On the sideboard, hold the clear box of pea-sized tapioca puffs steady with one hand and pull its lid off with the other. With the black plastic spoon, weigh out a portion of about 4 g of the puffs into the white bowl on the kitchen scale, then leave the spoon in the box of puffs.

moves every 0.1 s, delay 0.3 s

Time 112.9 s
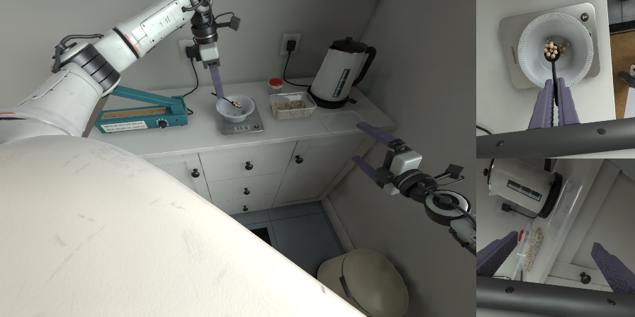C552 R599606348486526596529593479128e613568211 L483588389507600501514500401008e431540337

L499499501499500513500
hold
L500500500500500502500
hold
hold
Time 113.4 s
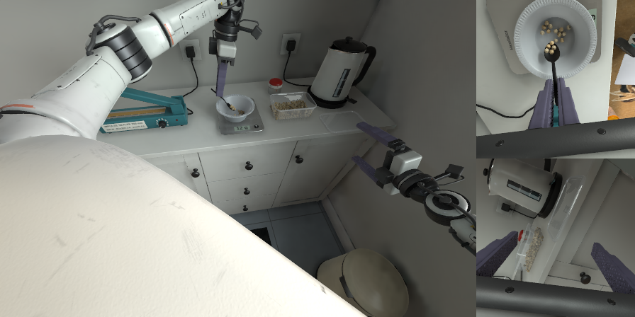C552 R599606348486526596529593479128e612568211 L483587389478598497514500401008e446535338

hold
hold
hold
hold
hold
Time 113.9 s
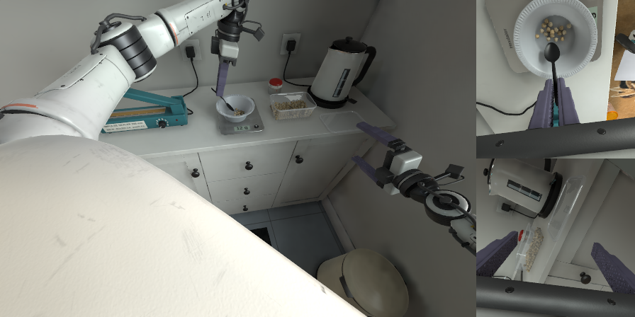C552 R599605348486526596529593479128e613568211 L483587389478597497514500401008e446535338

L505493499500500496500e495491499
L511485498501500492500e490486499
L521479498502500487500
L531480500502500483500
L542490505502500483500
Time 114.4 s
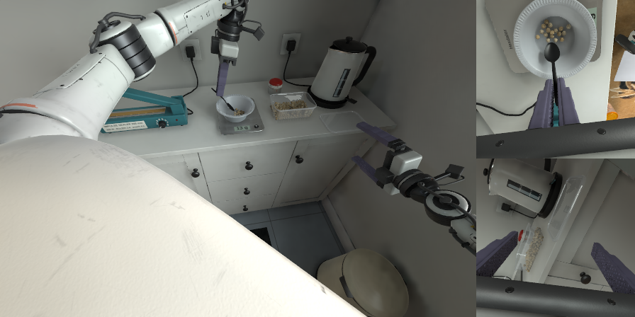C552 R599605348486526596529593479128e613567211 L484585389481598497514500401008e444531338

L551502509502500484500
L556509511502500484500
L555510512503500484500
L555510512503500485500
L555510512503500485500
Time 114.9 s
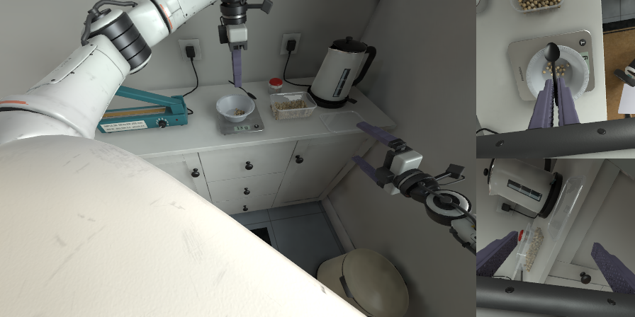C552 R599605348486526596529593479128e613568211 L505580391510599501514499401008e449531338

L555511512503500485500
L551512511503500485500
L541518508503499487500
L528525507503499488500
L518529505502500490500
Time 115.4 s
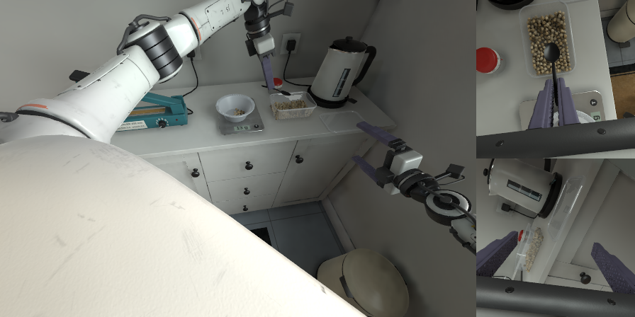C552 R599605348486526596529593479128e613567211 L535585397538593504514499401008e464536337

L511530503501500491500
L506524501501500493500
L502517501501500495500
L501513500501500495500
L500513499501500496500
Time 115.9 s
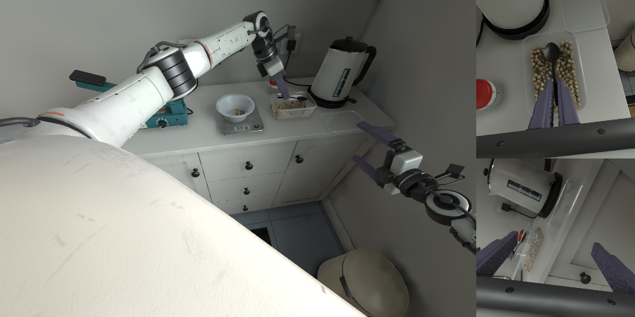C552 R599605348486526596529593479128e613568211 L547599400555583508515499401008e463547336

L499511500501500496500
L500508500500500497500
L500505500500500498500
hold
hold
